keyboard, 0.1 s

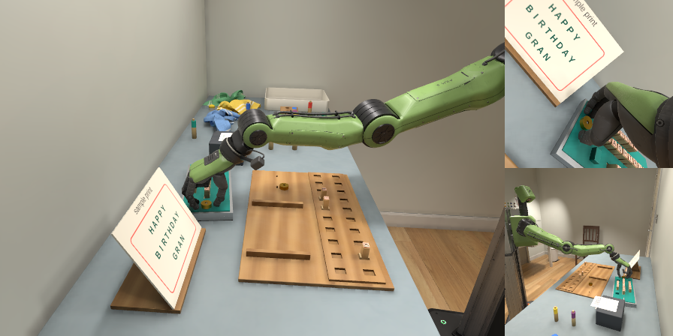R -101 441 743, -6 98 18, -99 -3 -15, 33, tips 15 21 124, 24 70 125, 6 69 125, -10 40 66. Base. Camera 482, 1 42 91, 100 -3 0

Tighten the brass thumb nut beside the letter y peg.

> x3 index 0 -1 0 middle 0 -1 0
